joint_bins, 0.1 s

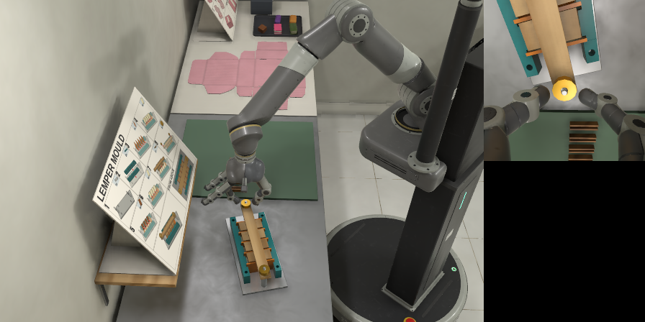R joints -55 39 14 96 -27 55 21, 303 524 95, 1 -1 -100, 78 63 0, 35, tips 0 -30 175, 30 122 160, 0 28 178, -30 122 159. Torso joints 710. Base. Camera -472 1307 1269, 52 -52 -68, -72 -70 -2

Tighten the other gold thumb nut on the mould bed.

127 127 128 127 128 130 129 80 128 122 128 128 129 127 128 135 128 128 129 127 128 128 128 128
